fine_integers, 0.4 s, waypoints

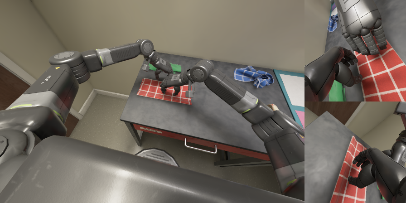R 445 13 899, 8 -1 -100, 13 99 0, 39, tips 15 20 124, 21 74 125, 4 74 125, -13 74 121, -28 76 109. L 539 66 893, 5 1 -100, -15 99 0, 39, tips 15 -20 124, 21 -74 125, 4 -74 125, -12 -74 121, -27 -77 109. Base. Head 14 58. Camera 68 17 1410, 50 13 -86, 24 -97 0
44465,1320,89858,1925,30560,-99,3932,1458,1959,12427,2101,7408,12549,378,7375,12504,-1277,7423,12128,-2777,7630,10881,53856,6607,89296,-2293,30830,129,3933,1482,-1987,12414,2146,-7418,12542,416,-7421,12546,-1247,-7436,12119,-2739,-7656,10940,0,0,0,2384,10095

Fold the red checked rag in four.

43595,4084,87551,-3,30363,430,3945,1482,2009,12430,2097,7414,12546,381,7381,12501,-1275,7432,12127,-2767,7567,10880,53639,4034,87068,-99,30720,-387,3946,1505,-2037,12418,2143,-7424,12540,418,-7428,12542,-1245,-7445,12117,-2732,-7705,10939,2,5,1,2383,10095
